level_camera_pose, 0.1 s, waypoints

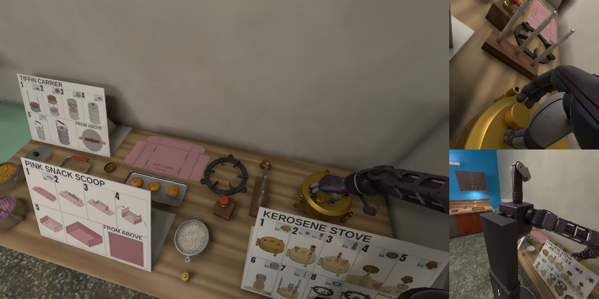R 322 652 308, 0 100 0, -89 0 46, 37, tips 13 15 104, 20 64 106, 5 64 105, -9 35 54, -18 33 49. Base. Camera 757, 0 78 62, 100 0 0
R581663327500600500411500546037t500500500i500500500m500500500r500500500l500500500 B500500500

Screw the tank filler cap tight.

R581663327500600500410500543038i500499500m500501500r500499501
